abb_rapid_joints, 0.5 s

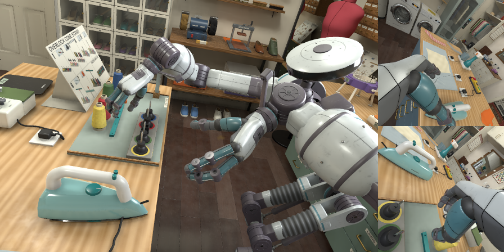R joints 119 23 -61 97 59 -77 10, 835 79 1030, 31 -7 -95, 59 79 14, 60, tips 21 18 153, 34 98 155, 9 98 155. L joints 46 99 19 142 -123 93 -15, 603 433 1163, 89 -13 -43, -4 -97 22, 119, tips 21 14 152, 30 -130 154, 6 -130 154. Torso joints 273. Base. Camera 684 951 1523, -9 -85 -51, -98 0 18
T_ROB_R: MoveAbsJ [118.6,23.3,-60.6,97.2,59.3,-76.8,9.7], vmax, fine, tool0;
T_ROB_R: g_MoveTo 60.1;
T_ROB_R: Set_thumb [21.4,17.7,153.2];
T_ROB_R: Set_index [33.5,98.1,154.5];
T_ROB_R: Set_middle [9.3,98.4,154.6];
T_ROB_L: MoveAbsJ [46.5,99.0,19.1,141.8,-122.9,93.4,-14.8], vmax, fine, tool0;
T_ROB_L: g_MoveTo 119.0;
T_ROB_L: Set_thumb [21.4,13.5,151.9];
T_ROB_L: Set_index [29.9,-129.6,153.6];
T_ROB_L: Set_middle [5.8,-130.1,154.5];
Set_torso [272.6];
Set_base [0.0,0.0,0.0];

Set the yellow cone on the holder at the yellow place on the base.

T_ROB_R: MoveAbsJ [118.2,25.3,-59.4,89.4,54.7,-71.4,9.6], vmax, fine, tool0;
T_ROB_R: g_MoveTo 60.4;
T_ROB_R: Set_thumb [21.5,17.4,153.2];
T_ROB_R: Set_index [33.5,98.6,154.5];
T_ROB_R: Set_middle [9.2,98.8,154.5];
T_ROB_L: MoveAbsJ [46.6,98.9,19.1,141.8,-122.9,93.5,-15.0], vmax, fine, tool0;
Set_base [-0.1,0.1,0.0];
